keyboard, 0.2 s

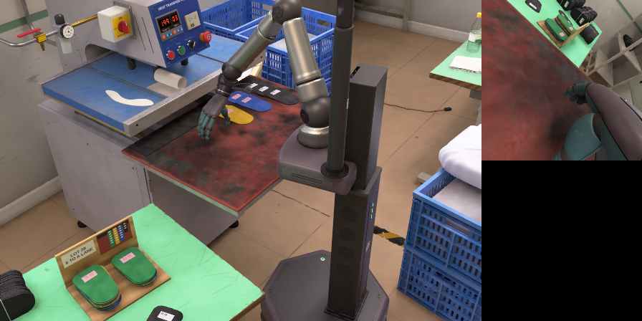R -145 1096 1753, -5 100 3, -62 -1 -78, 96, tips 15 -18 120, 21 111 121, 3 112 122, -13 112 119, -28 108 100. Base. Camera 1296, -3 58 82, 100 5 0

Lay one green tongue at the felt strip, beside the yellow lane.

> a18 s45 e1 l1
